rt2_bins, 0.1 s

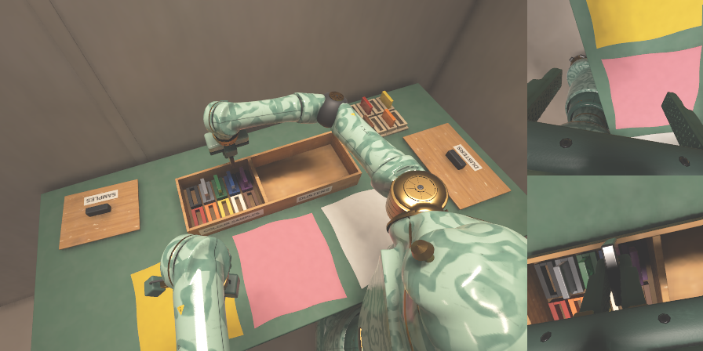R 538 -457 148, 10 -23 -97, -91 -42 1, 12. L 475 -32 256, 0 0 -100, 0 -100 0, 110. Base. Camera 356 78 870, 8 -54 -84, -99 -9 -4

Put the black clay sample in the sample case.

0 144 139 128 128 128 128 235 128 128 128 128 128 128 0 128 128 128
